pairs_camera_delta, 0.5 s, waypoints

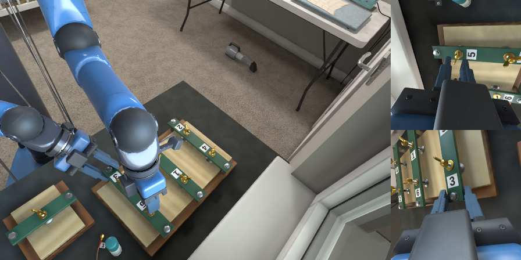R -231 107 644, 62 54 57, -64 77 -3, 33. L -103 165 551, -1 74 67, -58 -55 60, 20. Base. Camera 1521, 14 -58 -80

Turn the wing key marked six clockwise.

R: position x=+0 y=+0 z=+0 rotation rx=-0.2 ry=-0.1 rz=+0.1 grip=-10 | L: position x=+3 y=-46 z=+21 rotation rx=+1.7 ry=-46.9 rz=-43.2 grip=+5 | base forward=+0 left=+0 turn_left=+0.0
